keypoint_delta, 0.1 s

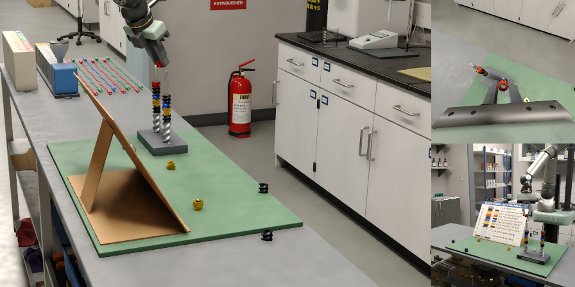R -140 387 1850, 34 85 41, 76 0 -65, 22. Base. Camera 661, 0 32 95, 100 -1 0

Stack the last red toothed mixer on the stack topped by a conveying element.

R502501503518499485484499514 B500500500
